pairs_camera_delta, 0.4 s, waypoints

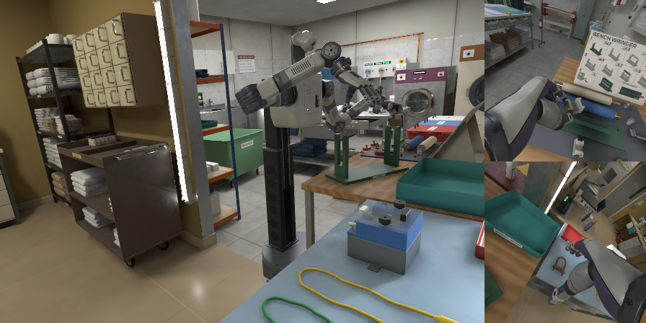R 416 -183 1027, 8 96 25, 72 12 -68, 96, tips 15 -12 123, 21 106 124, 4 106 125, -13 107 122, -28 104 102. L 964 -284 1815, -11 85 -52, -97 2 23, 10, tips 15 -30 124, 16 -65 125, 6 -45 62, -10 -43 56, -22 -41 51. Base. Camera 444, -8 -96 -26

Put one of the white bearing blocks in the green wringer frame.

R: position x=+0 y=+0 z=+0 thumb thumb_x=+0 thumb_y=+0 thumb_z=+0 | L: position x=+12 y=-98 z=-71 rotation rx=-2.4 ry=-18.7 rz=-4.9 grip=-10 thumb thumb_x=+2 thumb_y=-19 thumb_z=-7 index index_x=+2 index_y=+20 index_z=-7 middle middle_x=+0 middle_y=+0 middle_z=+0 ring ring_x=+0 ring_y=+1 ring_z=+0 little little_x=+0 little_y=+0 little_z=+0 | base forward=+0 left=+0 turn_left=+0.0
